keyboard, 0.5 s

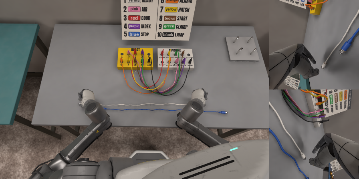R 376 983 353, 64 77 -1, 2 0 100, 9, tips 16 32 134, 17 69 135, 6 47 80, -11 43 71. L -293 984 351, -64 77 1, -1 0 -100, 9, tips 16 -32 134, 16 -69 135, 7 -47 80, -11 -43 71. Base. Camera 1040, 0 92 40, 100 0 0

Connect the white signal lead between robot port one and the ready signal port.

R> a1 f36 s1 e1 l13 L> f35 w5 q1 j14
